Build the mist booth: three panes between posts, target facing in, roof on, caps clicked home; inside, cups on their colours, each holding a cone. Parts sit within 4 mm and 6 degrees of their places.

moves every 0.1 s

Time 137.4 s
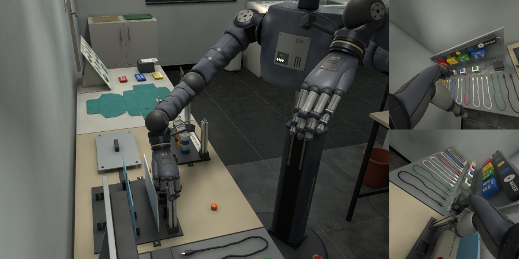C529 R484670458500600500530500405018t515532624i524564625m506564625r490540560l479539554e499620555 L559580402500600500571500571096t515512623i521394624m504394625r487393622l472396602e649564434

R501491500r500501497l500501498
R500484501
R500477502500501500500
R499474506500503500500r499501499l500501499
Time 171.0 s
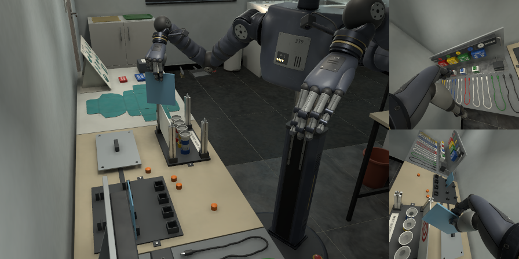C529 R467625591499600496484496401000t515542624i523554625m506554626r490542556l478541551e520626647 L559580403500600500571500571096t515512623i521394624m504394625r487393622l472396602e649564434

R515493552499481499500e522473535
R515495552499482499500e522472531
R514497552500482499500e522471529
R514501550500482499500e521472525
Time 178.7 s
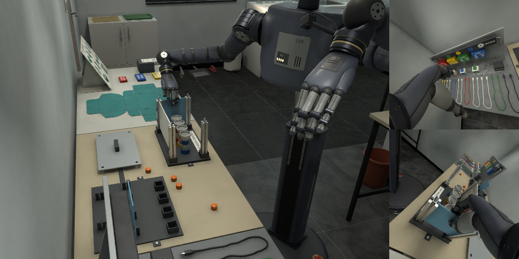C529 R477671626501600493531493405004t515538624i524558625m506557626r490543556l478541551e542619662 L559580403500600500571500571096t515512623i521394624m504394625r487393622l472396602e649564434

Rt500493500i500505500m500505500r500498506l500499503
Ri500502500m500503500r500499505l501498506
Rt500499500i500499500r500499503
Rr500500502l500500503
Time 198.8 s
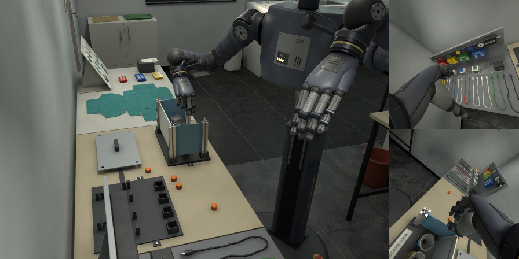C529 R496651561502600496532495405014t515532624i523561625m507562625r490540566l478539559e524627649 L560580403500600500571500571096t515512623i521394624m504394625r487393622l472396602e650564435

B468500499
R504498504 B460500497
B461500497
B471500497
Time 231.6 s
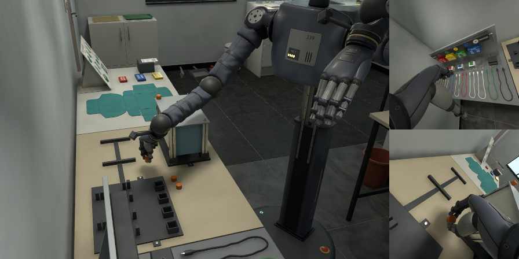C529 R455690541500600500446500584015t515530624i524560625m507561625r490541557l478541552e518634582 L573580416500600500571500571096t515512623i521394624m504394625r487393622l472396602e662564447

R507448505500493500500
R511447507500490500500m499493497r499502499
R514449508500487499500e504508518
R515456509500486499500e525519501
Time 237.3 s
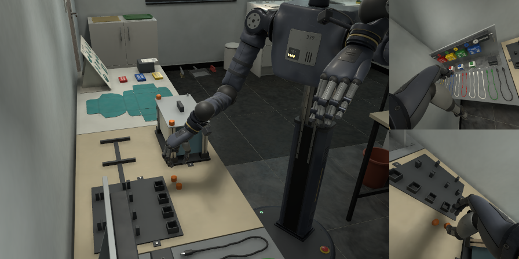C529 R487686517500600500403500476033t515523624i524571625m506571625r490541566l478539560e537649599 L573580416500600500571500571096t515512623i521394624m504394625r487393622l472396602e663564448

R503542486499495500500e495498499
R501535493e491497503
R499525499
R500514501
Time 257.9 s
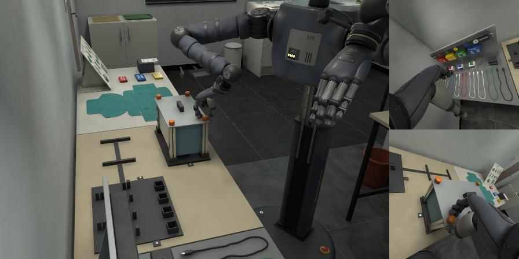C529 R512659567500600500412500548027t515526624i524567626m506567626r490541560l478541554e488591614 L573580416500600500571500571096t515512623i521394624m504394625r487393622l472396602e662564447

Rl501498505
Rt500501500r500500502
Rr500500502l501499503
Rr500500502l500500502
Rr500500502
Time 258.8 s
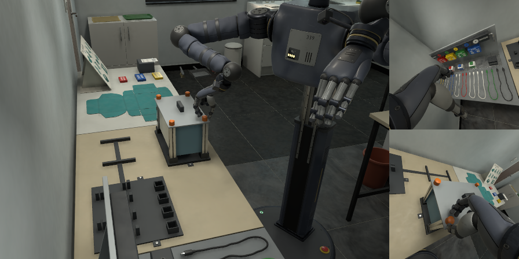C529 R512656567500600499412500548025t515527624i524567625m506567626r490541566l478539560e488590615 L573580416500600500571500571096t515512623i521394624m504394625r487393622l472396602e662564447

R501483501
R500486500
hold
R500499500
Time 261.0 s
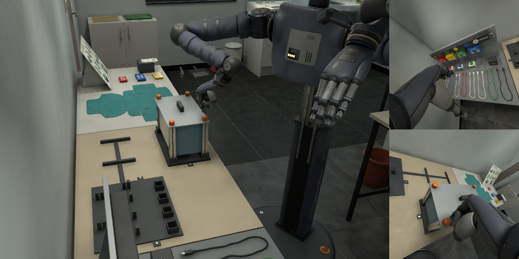C529 R512651567500600500412500548000t524546583i517551626m506543578r490540567l478538562e487588615 L573580416500600500571500571096t515512623i521394624m504394625r487393622l472396602e662564447

Rt498499499i500497499
R501501501t499499499
R501502501t498499499l500500499
R501502500501501500500
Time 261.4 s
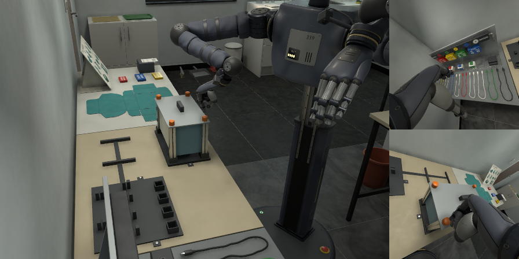C529 R512652567500600500412500548000t522545581i517548625m506543574r490540566l478539560e487588615 L573580416500600500571500571096t515512623i521394624m504394625r487393622l472396602e662564447

R501501500
R500500500500500500500
R500500500
hold
hold
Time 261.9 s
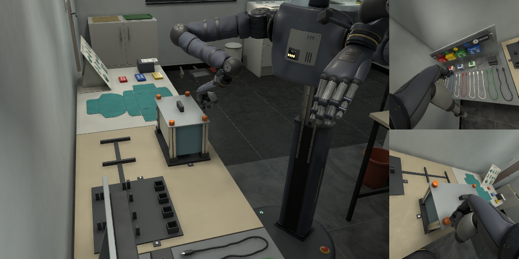C529 R513652567500600500413500548000t521544581i517548625m506543574r490540566l478539560e487588615 L573580416500600500571500571096t515512623i521394624m504394625r487393622l472396602e662564447

R500505501e500499499
R500510502
R500511501
R500510501
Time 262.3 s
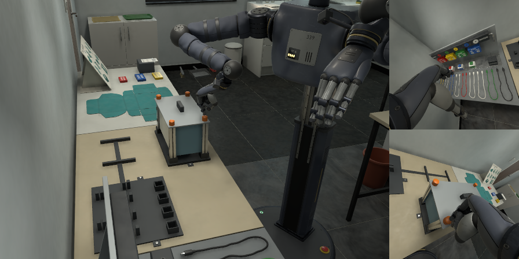C529 R513655567500600500413500548000t521544581i517548625m506543574r490540566l478539560e487589615 L573580416500600500571500571096t515512623i521394624m504394625r487393622l472396602e663564447

R500510500i500498500
R501513501i500499500
R502516501i500502501
R501518501
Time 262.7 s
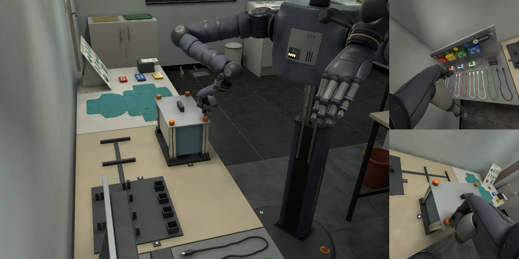C529 R512656567498600499413499549000t521544580i518541622m506543574r490540566l478539560e488590615 L574579416500600500571500571096t515512623i521394624m504394625r487393622l472396602e663564447

R501519500i498509503
Ri498510504
Ri498512504
Ri498513504
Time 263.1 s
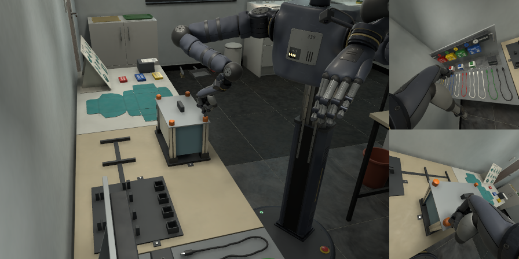C529 R512657567498600498413499549000t521543581i519540621m506543574r490540566l478539560e488590615 L574580416500600500571500571096t515512623i521394624m504394625r487393622l472396602e663564447

Ri498511504
R503518500i497514505
R504516500i497515506
R504510499i497516506
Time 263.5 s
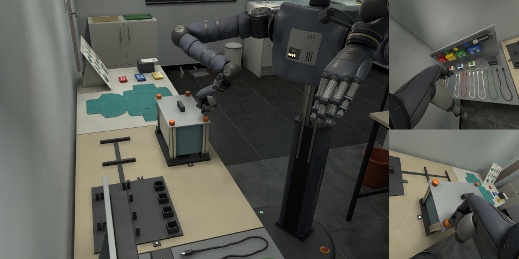C529 R512657567498600498413499549000t521544581i519539620m506543574r490540566l478539560e488590616 L574579417500600500571500571096t515512623i521394624m504394625r487393622l472396602e663564447

R503503499i497517506
R501494499i497515505
R497485499i497514504e498489499
R485480496501503500500i499502501
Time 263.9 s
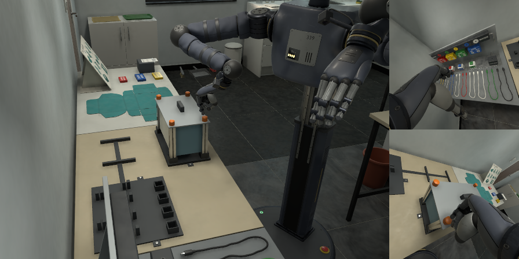C529 R512653567500600500412500548000t521544581i516557626m506543574r490540566l478539560e487588615 L573580416500600500571500571096t515512623i521394624m504394625r487393622l472396602e663564448

R472482493500507500500i501496499
R460488489500509500500i501493499
R452494485500510500500
R450500484500511500500i501496499
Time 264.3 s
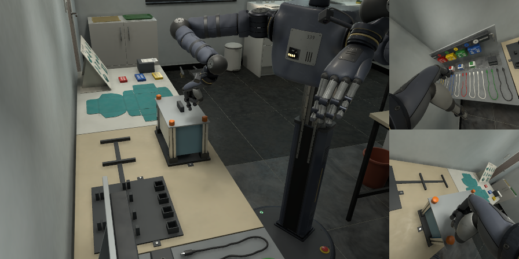C529 R496648562500600500419500559000t521544581i517552626m506543574r490540566l478539560e487583618 L573579416500600500571500571096t515512623i521394624m504394625r487393622l472396602e663564448

R453504486500511500500i501496499e499497492
R465508490500508501500e499499491
R479510494500505501500e499500494
R491508497e500503495
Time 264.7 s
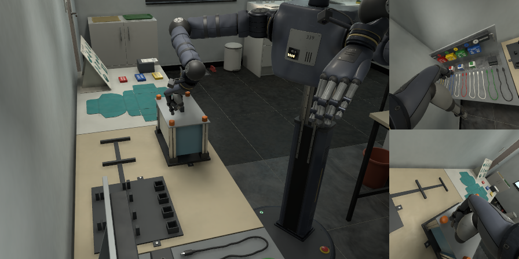C529 R480651557500600501428500569000t521544581i517549625m506543574r490540566l478539560e486582615 L573580416500600500571500571096t515512623i521394624m504394625r487393622l472396602e662564447

Re500502499
R500501500
hold
hold
hold
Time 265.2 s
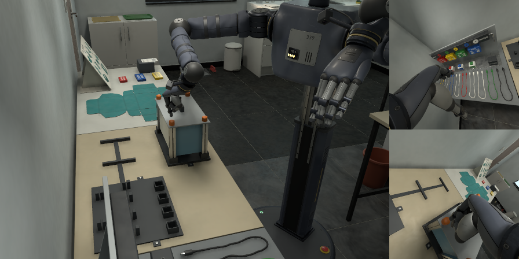C529 R479652557500600500428500569000t521544581i517548625m506543574r490540566l478539560e486583615 L573580416500600500571500571096t515512623i521394624m504394625r487393622l472396602e663564448

R500506501
R500511501
R500513500
R500511500
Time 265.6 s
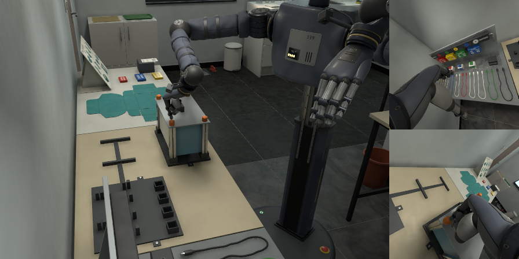C529 R479655557500600500428500569000t521544581i517548625m506543574r490540566l478539560e487584614 L573580416500600500571500571096t515512623i521394624m504394625r487393622l472396602e663564448

R500511500
R501514500
R501517500500500499500i499502501
R501520500i499504501
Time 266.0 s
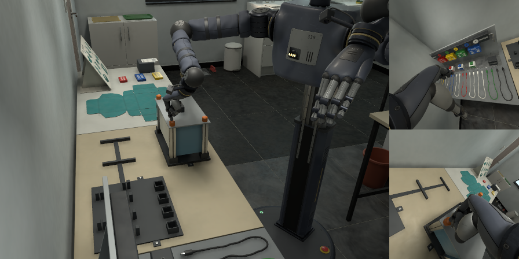C529 R479656557498600499428499570000t521544580i518544623m506543574r490540566l478539560e487585614 L574579416500600500571500571096t515512623i521394624m504394625r487393622l472396602e663564447

R501521500
Ri499504501
hold
R502520500i499505502
Ri499506502
hold
R502519500i498507502
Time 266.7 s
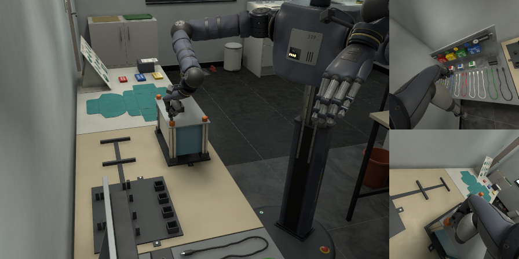C529 R479656557497600499428499570000t521543581i518543623m506543574r490540566l478539560e487585614 L574579417500600500571500571096t515512623i521394624m504394625r487393622l472396602e663564447

R502513500i498508503
R501506500
R500497500i498508502
R499488503i498510503e499490504
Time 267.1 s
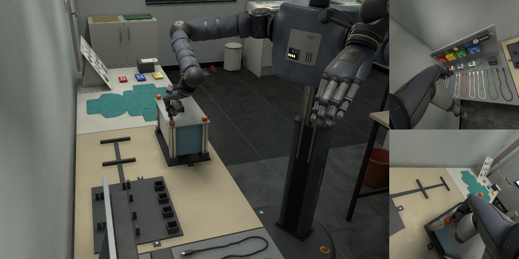C529 R479656557499600500428500569000t521544581i517548625m506543574r490540566l478539560e487585615 L573580416500600500571500571096t515512623i521394624m504394625r487393622l472396602e663564448

R496483514500501499500i499505501
R494483527500503500500i500499500
R491488539500505500500i501495499
R488492547500506500500
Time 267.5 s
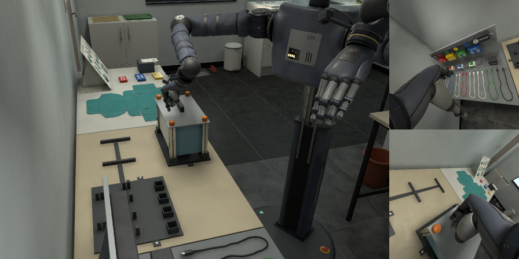C529 R476649567500600500431500572000t521544581i517550625m506543574r490540566l478539560e488581626 L573579416500600500571500571096t515512623i521394624m504394625r487393622l472396602e662564447

R486496550500506500500
R486497549500505500500
R486498549500505500500
R487499549500506500500
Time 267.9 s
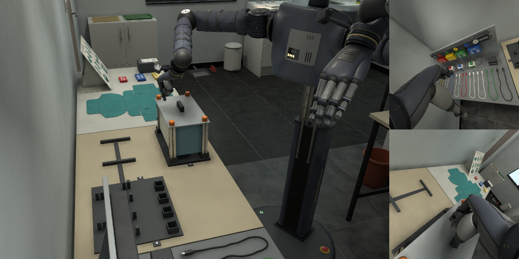C529 R470648589500600499437500578000t521544581i518547624m506543574r490540566l478539560e495578646 L573580416500600500571500571096t515512623i521394624m504394625r487393622l472396602e662564447

R487501550501506500500
R487502550501506500500
R487504548500506500500
R488506544500505500500
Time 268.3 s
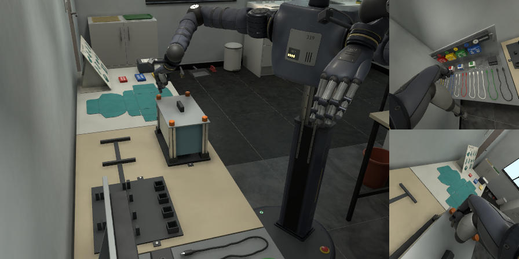C529 R464648611500600500445500583000t521544581i518547624m506543574r490540566l478539560e505576661 L573580416500600500571500571096t515512623i521394624m504394625r487393622l472396602e662564447

R491508534500504500500
R494508522500503501500
R497506511
hold
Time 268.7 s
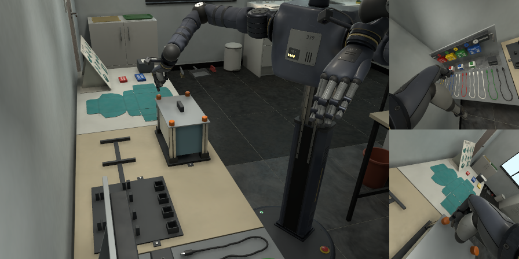C529 R461651621500600500448500586000t521544581i518547624m506543574r490540566l478539560e510574666 L573580416500600500571500571096t515512623i521394624m504394625r487393622l472396602e662564447

hold
hold
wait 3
R500501499
hold
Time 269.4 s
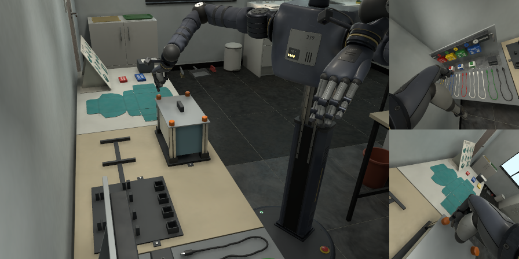C529 R461652621500600500448500586000t521544580i518547624m506543574r490540566l478539560e509574666 L573580416500600500571500571096t515512623i521394624m504394625r487393622l472396602e662564447

hold
hold
R500505500
R500511501
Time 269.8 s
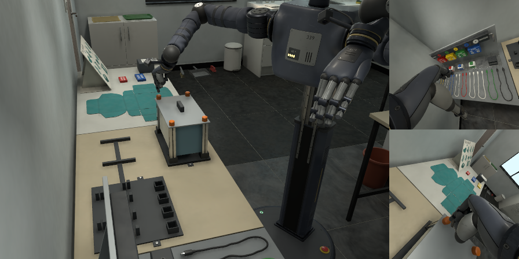C529 R461653621500600500448500586000t521544580i518547624m506543574r490540566l478539560e509575666 L573580416500600500571500571096t515512623i521394624m504394625r487393622l472396602e662564447

R500513501
R500511500
R500510500
R501514499500500499500
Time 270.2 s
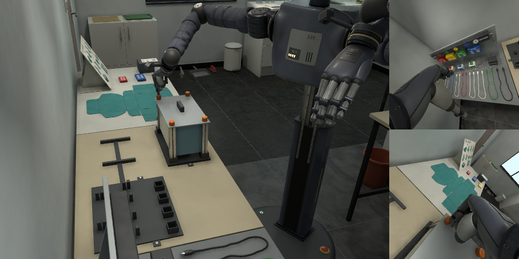C529 R460656622498600500449499586000t521544580i518545623m506543574r490540566l478539560e508575665 L574580416500600500571500571096t515512623i521394624m504394625r487393622l472396602e662564447

R501518500i499502501
R501521499
hold
R501521498i499506502
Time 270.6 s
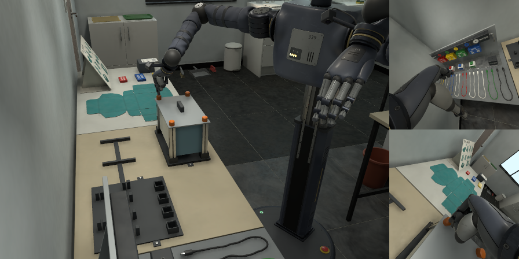C529 R460656622497600500449499586000t521544580i518542622m506543574r490540566l478539560e508575664 L574580416500600500571501571096t515512623i521394624m504394625r487393622l472396602e662564447

hold
Ri498510504
Ri498512504 L495500499
Ri498513504
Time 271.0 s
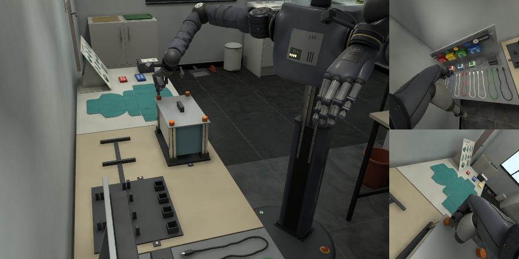C529 R460656622497600499449499586000t521543580i518543623m506543574r490540566l478539560e508575664 L575580416500600500571500571096t515512623i521394624m504394625r487393622l472396602e663564447

R501520498i498510503 L493500500
R500514500
R500506501
R500496501i498508503
